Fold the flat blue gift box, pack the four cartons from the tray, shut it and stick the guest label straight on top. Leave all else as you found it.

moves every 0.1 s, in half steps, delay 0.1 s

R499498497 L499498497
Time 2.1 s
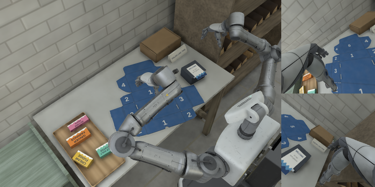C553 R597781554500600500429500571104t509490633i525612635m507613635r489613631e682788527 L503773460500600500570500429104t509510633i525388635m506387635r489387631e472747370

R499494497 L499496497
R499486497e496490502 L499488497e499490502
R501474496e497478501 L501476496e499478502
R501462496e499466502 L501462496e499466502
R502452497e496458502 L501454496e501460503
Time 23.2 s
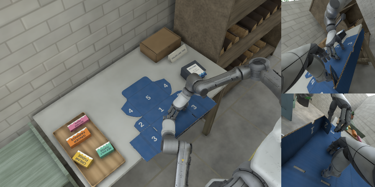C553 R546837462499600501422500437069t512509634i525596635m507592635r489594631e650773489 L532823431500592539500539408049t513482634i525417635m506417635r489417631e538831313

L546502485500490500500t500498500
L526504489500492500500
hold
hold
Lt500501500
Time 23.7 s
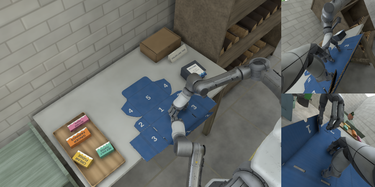C553 R546837462499600501422499437069t512509634i525596635m507592635r489594631e650773489 L540824428497592539506539408046t514480634i525417635m506417635r489417631e546834313

hold
L500500500
L489500506500502500500t500502500
L470498516497506500500
L449496518497508500500
L437496508500512500500t500502500
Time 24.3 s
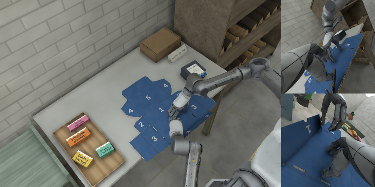C553 R546837462499600501422499437069t512509633i525596635m507592635r489594631e650773489 L535824431499593538503538407048t513481634i525417635m506417635r489417631e539831314

R507522501 L429498493503516500500t500501500
R507510501t500498500i500499500m500503500r500501500 L424496480506522500500
R507500501t499496500i499500500m500504500r500503500 L424496474507528498500t500499500e415438445
R507488501501502499500m500504501 L427494477510534498500e412426448
R505482497500512500500t499496500i500499500m500504501 L428496484514536499500e417422458
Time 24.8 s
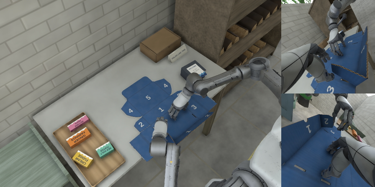C553 R547837462500600500422500438074t511506634i524597635m507596635r489597631e651772489 L516823427508591541483542411048t513481634i525417635m506417635r489417631e518817303

R502484491500528503500t500499500 L424500491518532500500e428428473
R502492486500544506500 L421504499521526500500e447446493
R502496480500556506500m500499500 L422506506523520499500e465468515
R500498476499562507500 L433508509520518499500e480486531
R499500475499564510500 L441510512517516499500
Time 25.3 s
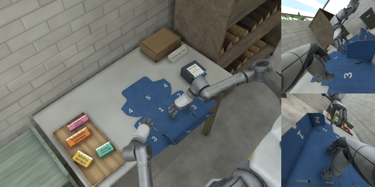C553 R546834459497600501404497472075t511505634i525597635m507597635r489597631e657780486 L497824428518582554464556425048t513481634i525417635m506417635r489417631e506806301

R499500477500566508500 L445508513517514499500
R499500477500566508500 L448508513517514499500
R500500476500564508500 L451510513517514499500
R501500474500564508500 L455512514516512501500
R502500477502558507500 L463512515514512499500
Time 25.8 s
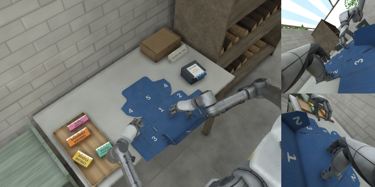C553 R545834453490599503405490529075t511505634i525597635m507597635r489597631e657803472 L483826431526573563457567440048t513481634i525417635m506417635r489417631e505807314

R503500481502544504500 L475512515511512499500
R505504486501526501500 L485514516510510501500
R505510491 L495516517509510502500
R505512494503502500500 L504516520506508503500
R505508494504500504500 L511514521504506501500
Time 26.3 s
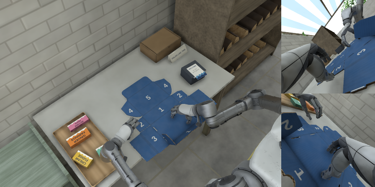C553 R546836450489599507414487549075t511505634i525597635m507597635r489597631e654811465 L480830436533567567451572451048t513481634i525417635m506417635r489417631e505805327

R507502495509500508500 L512510516
R508502494513500512500 L507504507500502500500
R510502492522500517500
R510504492527500521500 L503498500
R507504493522500520500 L513498512
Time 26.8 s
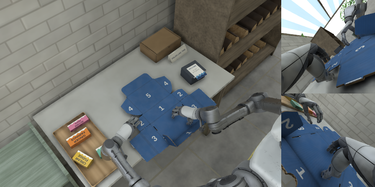C553 R547835449478595521416470546075t511505634i525597635m507597635r489597631e659815461 L481832438534566567451573453048t513481634i525417635m506417635r489417631e505805330

Rt500499501 L534498531
R503504500504498504500 L545498540500502500500
L540498533
R500504506493500493500t500499500 L526496518499504501500t500497500i500503500m500503500r500504500
R496502510481500485500e480480522 L512496505495504503500t501494500i500506500m500500501r500507500
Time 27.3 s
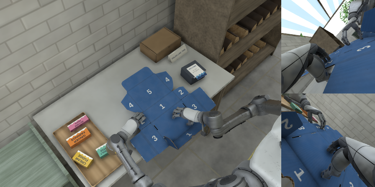C553 R547836449475594524417466545075t511505634i525597635m507597635r489597631e660816459 L489832445535567566450573453047t513481634i525418635m506418635r489418631e508808334

R493500510473500479500e469472529 L501490499490504505500t501491500i500509500m500499500r500510500e482480502
R493498510472500475500e462470528 L500488494485504505500t502490500i500510500r500510500
R496500504477500474500e460472523 L505480497481506510500t500501500i500511500r500511500
R497504503483500477500 L513476501477508511500t500501500i500499500m500501500r500499500
R499510501487500478500t500505500i500497500m500498500 L519474506474508514500t500496499i500498500m500503500
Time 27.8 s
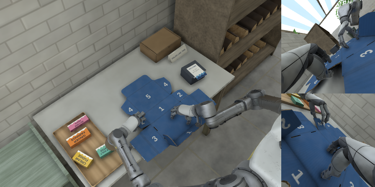C553 R546837450495600503413494549076t511504634i525597635m507597635r489597631e652809466 L490829445533578554443562446035t514475634i525431635m506417635r489431631e502802333

R499518501489500479500t500511500i499493501m499496500 L523472510471508514500t501487497i500501498m500505499
R500520500491500484500t500515500i499492501 L528474514468508517500t501484496i499506498m500505499
R503526500492500488500t499496499i500503500m500501500 L531478517469510520500t500488497
Ri501504500m500502501 L531484520469510520500t500490498i500505500m500504500r500503500
Ri501505500 L529488521467508522500t500493499i500504500m500504500
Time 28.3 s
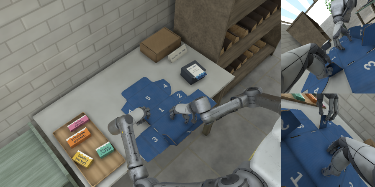C553 R545837450503600498413504549071t512508634i524594635m506596634r489597631e647807467 L496824447523593528431536438016t517461631i524434633m506423634r489427631e496791340

Ri501505500m501502501 L527492521469506523500t499494499i500504500m500504500r500504500
Rt500499500i501506500m501502501 L525494520472506523500t499494498i500504499m500504499r500504500
L521496516477504520500t499498500i500502500m500502500r500504500
R504528498i501507501m501503502 L515498511484502515500t499497499i500502500m500502500
L507500507489502512500t499496499
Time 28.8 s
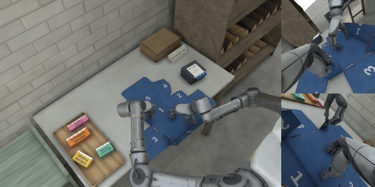C553 R545837450503600498413503549074t511504633i525594635m507596634r489597631e648807467 L501824450506600505424508435007t518457631i524439633m506428634r489433631e495783350

Ri501508500 L504500504492500509500t500494498i500503499m500503500r500501500
Ri501509500m500504502 L502500504493500507500t500494498i500503499m500503500r500502500
Ri501509499 L502502504496500504500t499494499i499504499m500503500r500503500
Ri501510499 Lt499494499
L499502501499500501500t499494499i499505499m500502500r500502500
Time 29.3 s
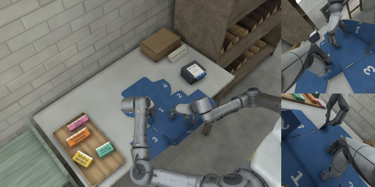C553 R545837450502600498413503549075t511504633i525595636m507596635r489597631e648807467 L501824451501600500424501436003t518455631i524439634m506432634r489436631e495782352

Ri501510499m500504502 Lt500494498i500507498m500502500r500502500
Ri501510499 Lt499494498m500502500r500502500
L500502500t500493498i499508498m500502500r500502500
Rm501505502 L503500494500498500500t500493498
Ri500503500 L509498484500494500500t500492497i499508497m500502499r500502500
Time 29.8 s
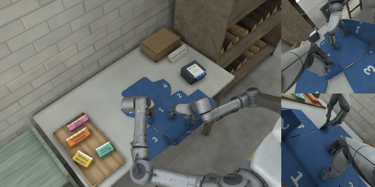C553 R545837450503600499413503549078t511504633i526602635m506596634r489597631e647807467 L501824451500600500424500435001t518455632i524440635m506435634r489438632e495782352

Ri500502500m501506503 L517498475500492500500t500491497i499509497r500503500
Ri500501500 L521500471501490499500t500490497r500503499
Ri499500500m500507503 L525504472501488499500t500490496m500501500r500503499
Ri500499500 L530508473501488501500t500490496r500503499
Rm501508503 L534512474503488503500t500489496
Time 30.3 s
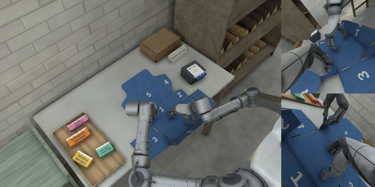C553 R545837450503600499413503549077t511504633i525601635m506595634r489597631e647807467 L506823445499600502430500428000t518455632i524441635m506437633r489439632e494785343

Ri500498500 L534514474503488503500t500489496
Ri499497500m501509503 L533518476504488501500t500489496
Ri499496500 L531522480506488503500t500489496i499509496
Ri499495501m501510504 L530526481507488504500t500489496m500501500
Ri499495501 L527528484504490504500t500489496i498510496
